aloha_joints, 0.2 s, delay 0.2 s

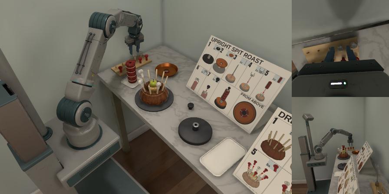R joints -19 44 7 71 5 58 -54, 643 291 75, 4 19 -98, 97 -25 -1, 38. Torso joints 454. Base. Camera -141 -687 786, 49 56 -67, 71 -70 -7
[-0.339, 0.774, 0.121, 1.245, 0.089, 1.007, -0.943, 0.34, 0.454, 0.000, 0.000, 0.000]

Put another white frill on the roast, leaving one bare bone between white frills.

[-0.339, 0.777, 0.122, 1.255, 0.089, 0.993, -0.943, 0.34, 0.454, 0.000, 0.000, 0.001]
